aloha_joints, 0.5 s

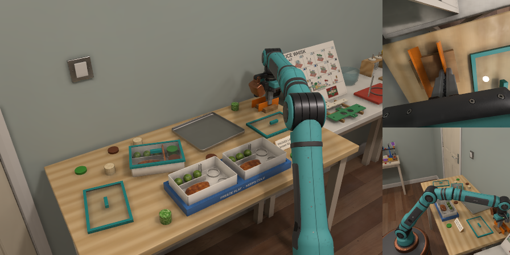R joints 33 31 65 0 84 -122, 820 -487 44, 0 0 -100, -100 1 0, 3. Base. Camera -297 609 812, 74 -43 -51, -52 -85 -4
[0.570, 0.545, 1.129, -0.003, 1.459, -2.129, 0.03, 0.000, 0.000, 0.000]

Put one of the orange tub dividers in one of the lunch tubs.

[0.561, 0.481, 1.124, -0.003, 1.530, -2.014, 0.00, 0.000, 0.000, 0.000]
